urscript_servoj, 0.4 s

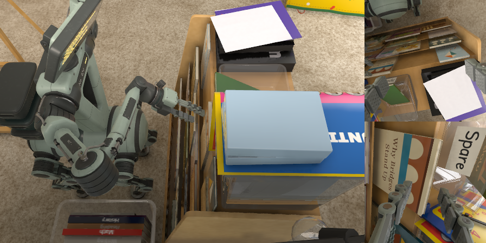R joints 127 43 -116 139 -122 75 13, 520 -116 858, 75 0 -66, 66 0 75, 46. L joints 165 24 -134 68 -30 115 -150, 438 200 1195, 0 0 -100, 0 100 0, 116. Torso joints 210. Camera 527 -669 1739, -5 51 -86, 100 3 -4
servoj([2.2209, 0.7437, -2.0304, 2.4210, -2.1326, 1.3078, 0.2215]) # right
rq_move(154) # right
servoj([2.8863, 0.4174, -2.3417, 1.1905, -0.5262, 2.0098, -2.6102]) # left
rq_move(0) # left
set_torso([0.210])

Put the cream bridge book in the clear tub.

servoj([2.1605, 0.7253, -2.0908, 2.3359, -2.2059, 1.2402, 0.1998]) # right
servoj([2.8859, 0.4159, -2.3414, 1.1871, -0.5261, 2.0127, -2.6110]) # left
